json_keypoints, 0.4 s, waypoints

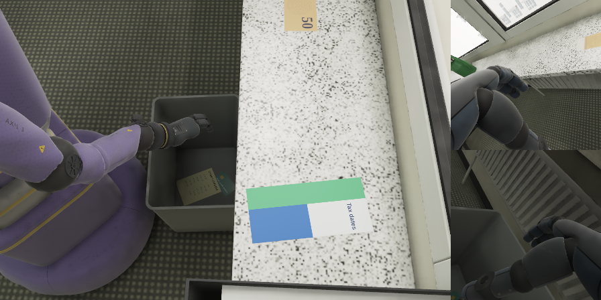R 414 -246 450, 18 -5 -98, 96 -20 19, 83, tips 55 -17 95, 26 90 107, 7 90 107. L 527 -22 946, 0 0 -100, -100 0 0, 83, tips 17 11 104, 26 -92 107, 7 -92 107. Camera 188 -694 1417, 25 33 -91, 74 -67 -4
{"right": {"points": [392.5, -240.2, 568.4, 364.8, -235.6, 440.9, 463.4, -256.6, 460.1], "thumb": [54.6, -17.3, 95.1], "index": [26.3, 90.5, 107.0], "middle": [7.2, 90.5, 107.0]}, "left": {"points": [526.9, -22.5, 1065.8, 475.4, -22.4, 945.8, 578.0, -22.2, 945.7], "thumb": [16.8, 10.8, 104.2], "index": [26.3, -91.8, 106.6], "middle": [7.2, -91.8, 106.6]}}

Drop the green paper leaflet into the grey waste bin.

{"right": {"points": [367.6, -261.9, 609.2, 347.5, -259.3, 480.3, 443.1, -286.5, 505.6], "thumb": [68.3, -16.7, 87.7], "index": [26.3, 91.7, 106.6], "middle": [7.2, 91.7, 106.6]}, "left": {"points": [526.8, -22.6, 1065.8, 475.4, -22.6, 945.8, 578.0, -22.4, 945.7]}}
